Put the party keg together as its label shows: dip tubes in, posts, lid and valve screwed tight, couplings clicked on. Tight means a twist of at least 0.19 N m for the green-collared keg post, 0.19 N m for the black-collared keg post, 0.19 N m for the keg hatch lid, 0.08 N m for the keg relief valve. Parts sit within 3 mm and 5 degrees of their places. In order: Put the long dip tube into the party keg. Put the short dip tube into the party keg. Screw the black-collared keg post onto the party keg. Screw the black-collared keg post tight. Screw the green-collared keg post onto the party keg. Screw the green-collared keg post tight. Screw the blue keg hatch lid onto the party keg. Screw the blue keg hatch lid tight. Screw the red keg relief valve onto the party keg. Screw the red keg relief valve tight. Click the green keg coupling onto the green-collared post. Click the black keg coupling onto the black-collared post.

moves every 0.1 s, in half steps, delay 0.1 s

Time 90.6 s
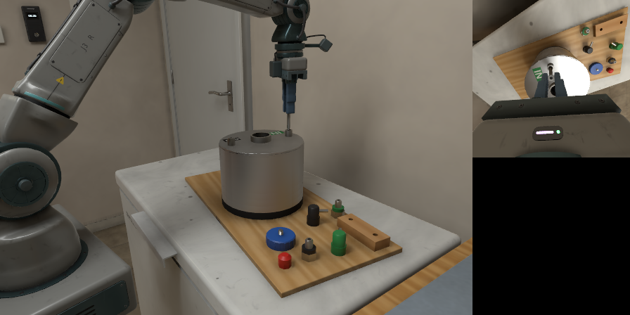C518 R532541460500600500520499402013e456471416

R500508500
R500506500502500500500
hold
hold
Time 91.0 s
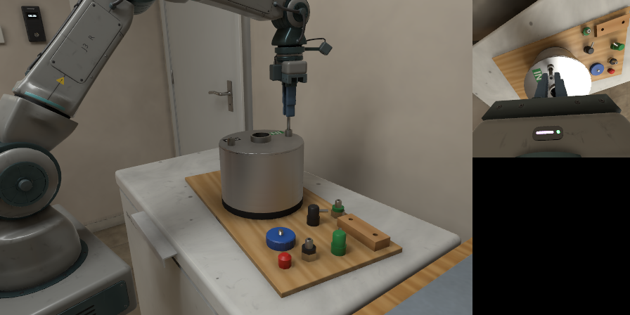C518 R532544460500600500520500402013e456471416

hold
R500514500
R500530500
R500536500
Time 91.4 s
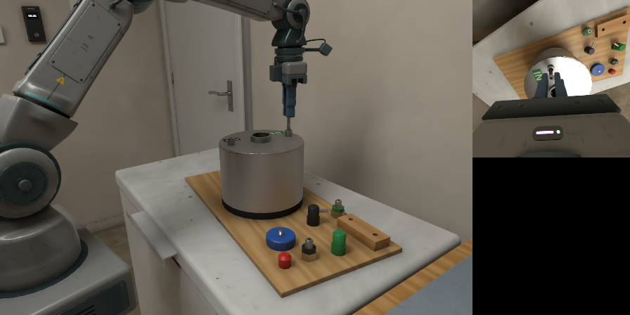C518 R532544460500600500520500402013e456471416

R500530500
R500524500
R500518500
hold
